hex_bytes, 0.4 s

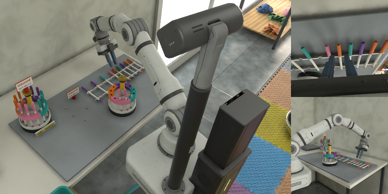R -116 967 1221, 36 88 -31, 65 0 76, 22. Base. Camera 1033, 4 70 71, 100 -6 0

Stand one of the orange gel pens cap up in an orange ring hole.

8B2800951800800800CC3800800800
